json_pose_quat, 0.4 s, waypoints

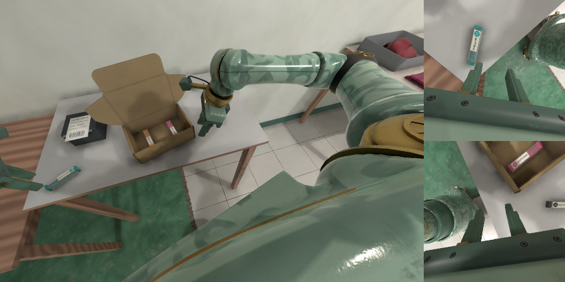R 418 -170 150, 16 32 -93, 90 -43 1, 38. L 521 314 124, 3 -13 -99, -94 -35 2, 42. Base. Camera 143 -37 537, 46 -29 -84, -53 -85 0
{"right": {"position": [0.418, -0.170, 0.150], "rotation": [0.091, -0.830, -0.527, -0.157], "gripper": 0.038}, "left": {"position": [0.521, 0.314, 0.124], "rotation": [0.045, 0.819, -0.570, 0.048], "gripper": 0.042}, "base": [0.000, 0.000, 0.000]}

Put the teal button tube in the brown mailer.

{"left": {"position": [0.572, 0.333, 0.077], "rotation": [0.061, 0.790, -0.604, 0.078]}}
